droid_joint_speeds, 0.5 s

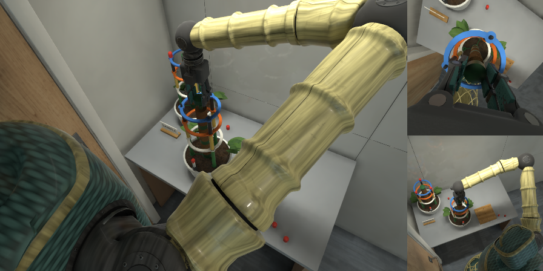R joints 114 31 65 115 -75 -71 79, 636 -28 455, 0 0 -100, -4 -100 0, 40. Torso joints 807. Base. Camera 37 -346 1051, 56 30 -77, 37 -93 -10

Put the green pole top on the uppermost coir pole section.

[-0.01, 0.00, -0.01, 0.00, -0.02, 0.02, 0.00, 0.72, 0.000, 0.000, 0.000, 0.000]
